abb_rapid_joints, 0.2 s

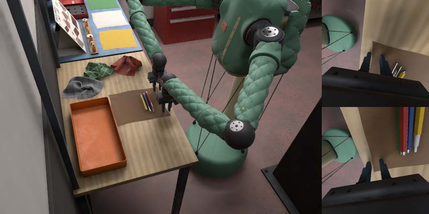R joints 84 31 -109 124 -108 75 6, 543 -13 867, 0 0 -100, 100 0 0, 24. L joints 76 51 -101 129 68 -79 -9, 546 167 868, 0 0 -100, 100 0 0, 24. Torso joints 736. Base. Camera 967 1176 2011, -25 -65 -72, -95 31 5
T_ROB_R: MoveAbsJ [84.1,31.3,-109.3,123.9,-107.8,74.7,5.9], vmax, fine, tool0;
T_ROB_R: g_MoveTo 23.8;
T_ROB_L: MoveAbsJ [75.6,51.3,-100.6,129.3,68.2,-79.2,-9.3], vmax, fine, tool0;
T_ROB_L: g_MoveTo 24.4;
Set_torso [735.7];
Set_base [0.0,0.0,0.0];

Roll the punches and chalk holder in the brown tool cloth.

T_ROB_R: MoveAbsJ [84.0,31.2,-109.4,123.8,-107.8,74.6,5.9], vmax, fine, tool0;
T_ROB_L: MoveAbsJ [75.4,51.3,-100.7,129.2,68.0,-79.1,-9.2], vmax, fine, tool0;
